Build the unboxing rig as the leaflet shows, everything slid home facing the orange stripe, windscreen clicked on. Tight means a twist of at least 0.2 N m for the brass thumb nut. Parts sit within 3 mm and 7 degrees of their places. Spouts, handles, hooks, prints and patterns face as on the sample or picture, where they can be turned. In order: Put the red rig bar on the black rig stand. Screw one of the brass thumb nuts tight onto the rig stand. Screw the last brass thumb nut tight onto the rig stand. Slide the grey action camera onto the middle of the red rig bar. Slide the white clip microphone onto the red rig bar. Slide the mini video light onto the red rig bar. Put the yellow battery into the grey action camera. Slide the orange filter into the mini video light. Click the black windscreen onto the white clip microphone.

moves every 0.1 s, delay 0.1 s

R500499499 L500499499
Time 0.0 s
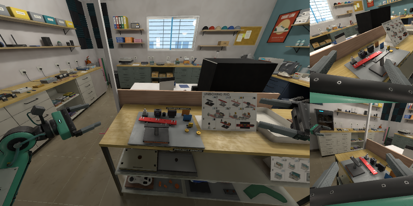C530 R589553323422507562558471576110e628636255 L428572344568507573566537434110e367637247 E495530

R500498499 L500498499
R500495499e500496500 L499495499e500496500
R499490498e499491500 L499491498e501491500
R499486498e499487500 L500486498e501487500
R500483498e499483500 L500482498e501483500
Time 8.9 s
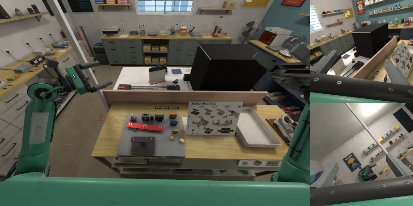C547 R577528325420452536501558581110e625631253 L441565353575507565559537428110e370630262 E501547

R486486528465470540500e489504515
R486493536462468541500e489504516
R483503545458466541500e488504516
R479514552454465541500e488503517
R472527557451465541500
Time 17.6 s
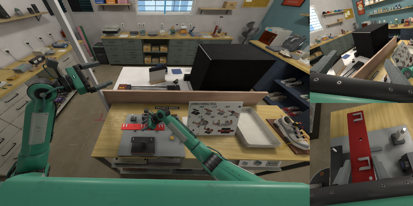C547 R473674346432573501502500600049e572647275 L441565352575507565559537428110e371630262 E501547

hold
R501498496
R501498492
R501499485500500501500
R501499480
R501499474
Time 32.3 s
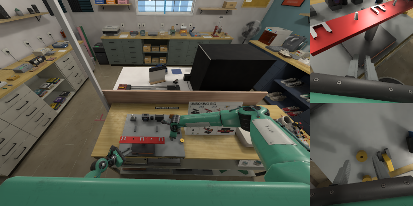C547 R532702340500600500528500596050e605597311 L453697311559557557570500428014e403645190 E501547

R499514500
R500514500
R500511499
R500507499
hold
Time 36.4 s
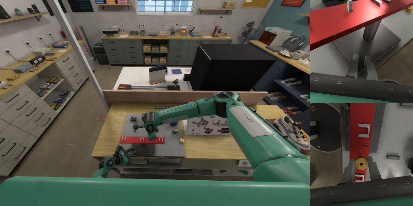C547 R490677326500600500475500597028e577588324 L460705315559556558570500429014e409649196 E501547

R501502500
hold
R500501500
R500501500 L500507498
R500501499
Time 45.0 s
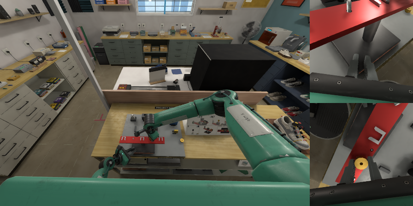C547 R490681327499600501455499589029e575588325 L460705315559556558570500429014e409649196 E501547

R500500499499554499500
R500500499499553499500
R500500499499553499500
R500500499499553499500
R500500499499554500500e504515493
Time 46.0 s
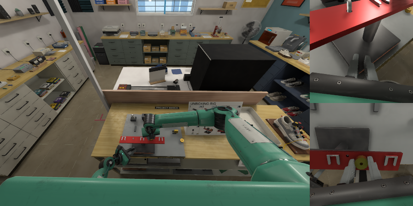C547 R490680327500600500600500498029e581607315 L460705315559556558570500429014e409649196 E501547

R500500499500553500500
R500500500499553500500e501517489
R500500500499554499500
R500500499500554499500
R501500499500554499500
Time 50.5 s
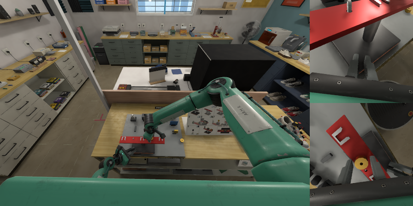C547 R489681327500600500459500409040e566573329 L460705315559556558570500429014e409649196 E501547

R501500499500500500460
hold
hold
hold
R500499499500504500500
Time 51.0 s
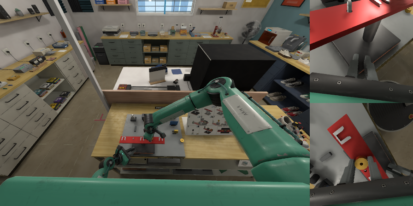C547 R490681327500600500459500409029e566573329 L460705315559556558570500429014e409649196 E501547

R500499499500523500500
R500499499500544500500e504506499
R500499499500552500500
R500499499500554499500
R500499499500555499500
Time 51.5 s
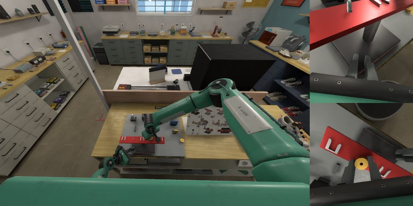C547 R490681327499600500412500453029e569577328 L460705315559556558570500429014e409649196 E501547

R500499499500554499500
R500500499500554499500
R500500499500554499500
R500500499499554499500
R500500499499554499500
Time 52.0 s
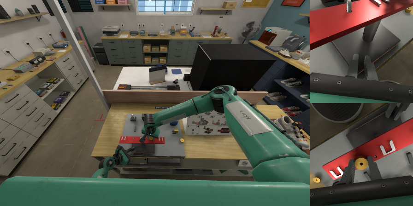C547 R490681327499600501414499552029e573584326 L460705315559556558570500429014e409649196 E501547

R501500499499554499500
R501500499499555499500e504511496
R501500499499554499500
R501500499499554499500
R501500499499554499500
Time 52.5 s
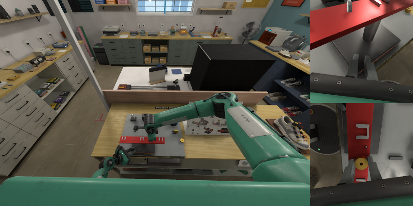C547 R490681327500600501500499600029e577592323 L460705315559556558570500429014e409649196 E501547

R501500499499555499500
R501500499499554500500
R501499499499554500500
R501499499499554500500
R501499499499554500500
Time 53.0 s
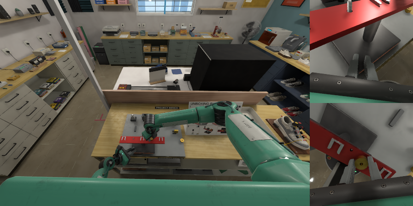C547 R490681327500600501586499550029e580602319 L460705315559556558570500429014e409649196 E501547

R500499499499554500500
R500499499499554499500
R500499499500554499500e501516490
R500499499500555499500
R500499499499554499500
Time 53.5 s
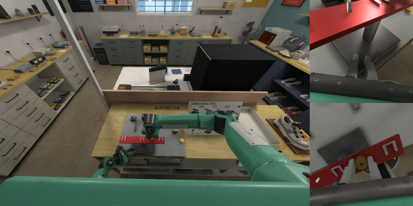C547 R490681327500600500587500451029e581612312 L460705315559556558570500429014e409649196 E501547

R500499499499553499500
R500499499499554499500
R500499499499551499500
R500499499499531499500e498509494
R500499499499511500500
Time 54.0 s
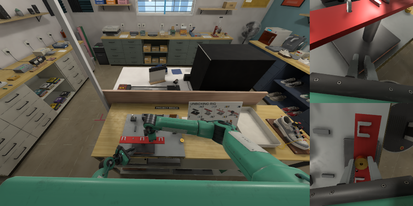C547 R490681327500600500509500400029e581622306 L460705315559556558570500429014e409649196 E501547

hold
hold
R500499499499499500511
hold
hold
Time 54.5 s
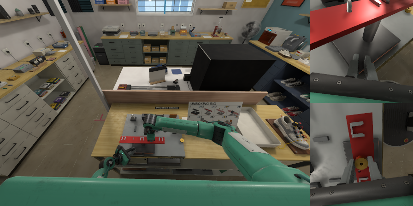C547 R490681327500600500506500400040e581621306 L460705315559556558570500429014e409649196 E501547

hold
R501500500500496500500
R501500500500477500500
R500500499500457500500
R500499500500448501500
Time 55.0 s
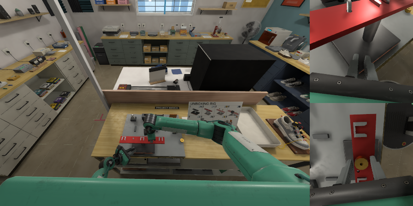C547 R490681327500600500530500405040e581618309 L460705315559556558570500429014e409649196 E501547

R500499499500446501500
R500499499500446500500e499478515
R500499499500446500500
R500500500500446501500
R500500499500446501500
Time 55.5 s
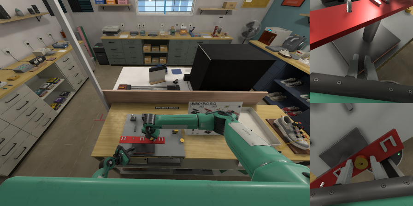C547 R490681327501600500597500477040e580607316 L460705315559556558570500429014e409649196 E501547

R500499500500446501500
R500499500500446500500e496479511
R501499500500446500500
R500499499500446501500
R500500499499446501500
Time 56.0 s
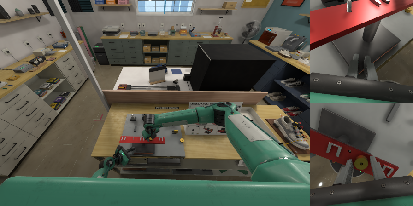C547 R490681327500600500569499572040e578597321 L460705315559556558570500429014e409649196 E501547

R500499500500446500500
R500499499500446501500
R500500499500446501500e494482507
R501500500500446500500
R500499500500446500500
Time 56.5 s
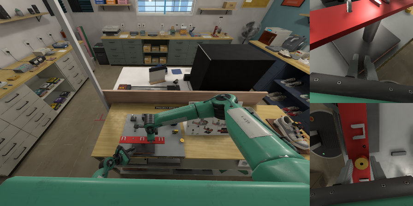C547 R490681327500600501473499596040e574588325 L460705315559556558570500429014e409649196 E501547

R500499499500446501500
R500499499500446501500
R501500499500446500500
R500499500500446500500
R500499500499446501500
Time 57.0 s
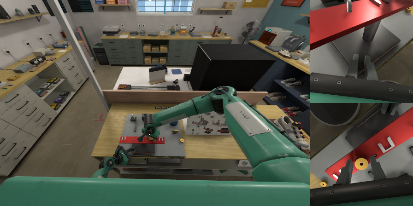C547 R490681327500600501403500526040e571581327 L460705315559556558570500429014e409649196 E501547

R500500499499446501500e492486504
R500500499500446501500
R500499500501446500500
R501499500500446500500
R500499499500449500500
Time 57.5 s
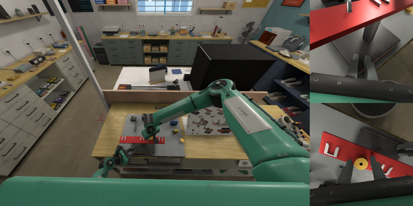C547 R490681327500600500428500430040e567574329 L460705315559556558570500429014e409649196 E501547

R500500499500469501500
R501499499500489500500
R501499500
R500500500500500500460
hold
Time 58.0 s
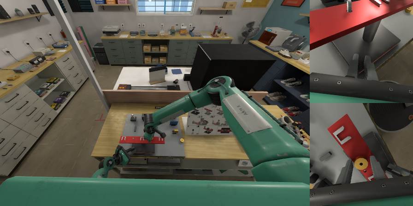C547 R490681327500600500461500408040e566572329 L460705315559556558570500429014e409649196 E501547

hold
R500499499
R500499499500504500500
R500499499500523500500
R500499499500544500500
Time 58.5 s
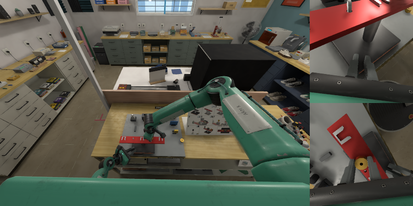C547 R490681327500600500454500411028e567573329 L460705315559556558570500429014e409649196 E501547

R500499499500553499500
R500499499500554499500e505508498
R500499499500554500500
R500499499500554500500
R500499499500554499500
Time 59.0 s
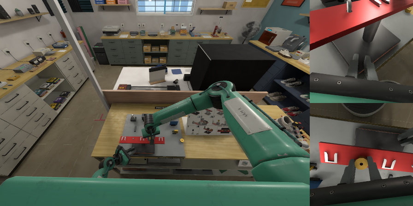C547 R490681327500600500400500491027e570579328 L460705315559556558570500429014e409649196 E501547

R500499499500554499500
R500499499500555499500
R500499499500554499500
R501499499500554499500
R501499499499554499500e504512496
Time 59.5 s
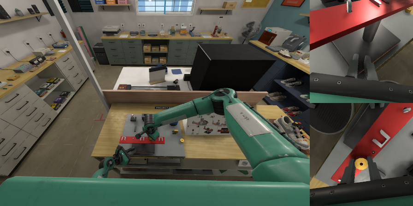C547 R490681327499600501441499581027e575587325 L460705315559556558570500429014e409649196 E501547

R501499499499554499500
R501499499499554499500
R501499499499554499500
R501499499499554499500
R501499499499554499500
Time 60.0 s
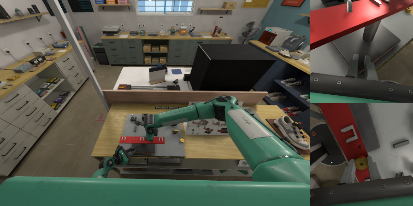C547 R490681327499600501539499592027e578595322 L460705315559556558570500429014e409649196 E501547

R501499499498555499500
R501499499498554499500
R501499499499553499500e502515492
R500499499499554500500
R500499499499554500500
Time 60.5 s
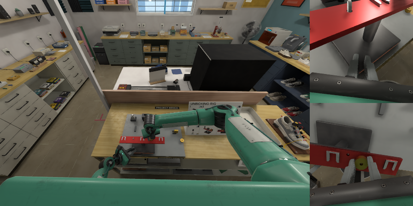C547 R490681327500600501599500513027e580605317 L460705315559556558570500429014e409649196 E501547

R501499499499554500500
R501499499499554500500
R500499499499554500500e501517489
R500499499499554500500
R500499499499554500500
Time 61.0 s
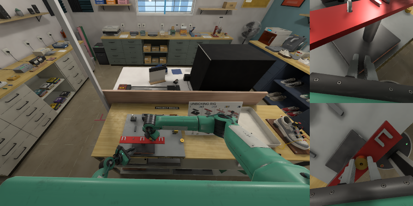C547 R490681327500600501561501421027e581616310 L460705315559556558570500429014e409649196 E501547

R500499499499550500500
R500499499499531500500
R500499499499511500500
hold
hold
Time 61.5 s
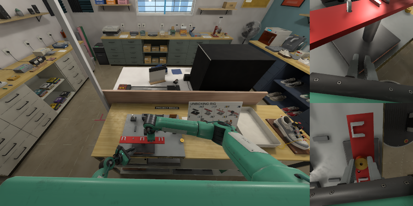C547 R490682327500600501507501400027e581621306 L460705315559556558570500429014e409649196 E501547

R501499499499499500513
hold
R500499499499500500500
hold
R500500499500496500500
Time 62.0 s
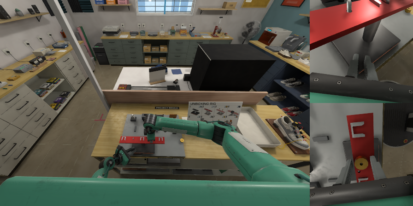C547 R490681327500600500507500400040e581621306 L460705315559556558570500429014e409649196 E501547

R500500499500477500500
R500499500500457500500
R500499500500448500500e500478517
R500499499500446501500
R500499500500446501500
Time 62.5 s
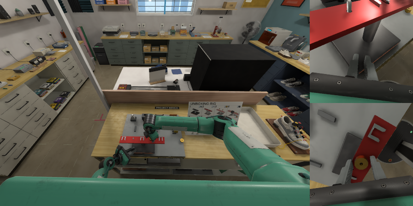C547 R490681327500600500573500432040e581612312 L460705315559556558570500429014e409649196 E501547

R501499500500445500500
R501500499500445500500
R500500499500446501500e497479512
R500499500500446501500
R500499500500446500500
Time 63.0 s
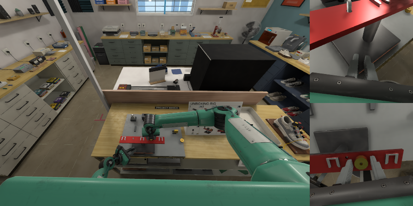C547 R490681327500600500596500529040e579602319 L460705315559556558570500429014e409649196 E501547

R500499499500446500500
R500499500500446501500
R500500499499446501500
R500500499500446500500
R500499500500446501500e493481508
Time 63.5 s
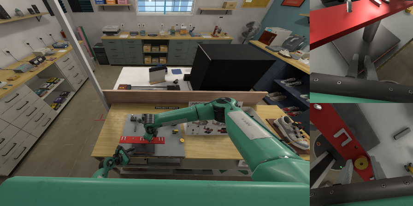C547 R490681327500600501524499597040e576593323 L460705315559556558570500429014e409649196 E501547

R500499500500445501500
R500499500500446501500
R500499499500446500500
R501499499500446500500
R500499499500446501500
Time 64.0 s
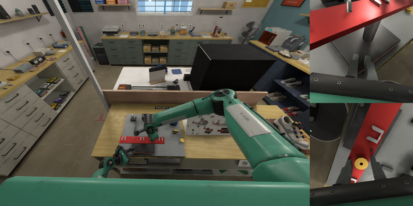C547 R490681327500600501428500570040e573584326 L460705315559556558570500429014e409649196 E501547

R500500499500445501500
R500500499500445500500
R500499500500446500500e491486504
R500499500500447500500
R500500499500446500500
